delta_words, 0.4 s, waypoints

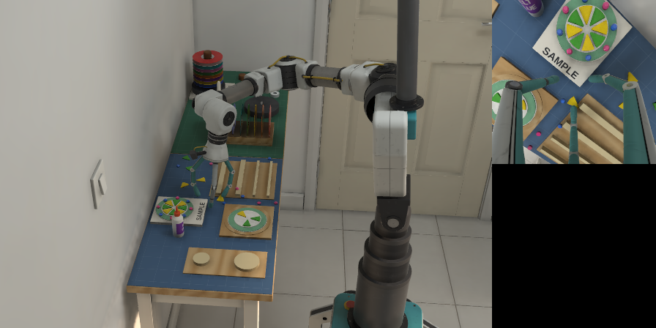R -112 1315 1773, -13 99 -9, -9 8 99, 76, tips 0 -41 200, 36 21 199, -44 25 199. Base. Camera 2099, 0 56 83, 100 0 0

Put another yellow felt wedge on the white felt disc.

R left 9 up 1 near 6 tipleft 1 close 9t500500500i500500500m512495500 B500500500
